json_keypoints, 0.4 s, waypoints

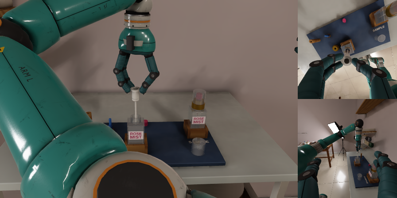R 456 -84 322, -14 99 -7, 99 14 2, 126, tips 0 -75 146, 12 74 147, -12 74 147. L 507 302 204, 0 2 -100, -24 -97 -2, 20, tips 0 19 146, 12 -18 147, -12 -18 147. Base. Camera -45 196 430, 90 12 -42, 14 -99 2
{"right": {"points": [473.1, -202.4, 330.0, 383.8, -94.4, 320.1, 528.4, -73.5, 323.4], "thumb": [0.0, -74.9, 145.6], "index": [11.5, 73.6, 146.7], "middle": [-11.5, 73.6, 146.7]}, "left": {"points": [506.7, 299.6, 323.7, 501.9, 282.8, 203.3, 511.3, 321.6, 204.2], "thumb": [0.0, 18.9, 145.6], "index": [11.5, -18.0, 146.6], "middle": [-11.5, -18.3, 146.8]}, "base": [0.0, 0.0, 0.000]}

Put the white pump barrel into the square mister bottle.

{"left": {"points": [506.8, 300.0, 283.5, 504.2, 290.0, 163.3, 510.1, 314.6, 163.8], "thumb": [0.0, 15.6, 144.7], "index": [11.5, -15.0, 145.5], "middle": [-11.5, -16.1, 146.1]}, "base": [-0.3, -0.1, 0.000]}
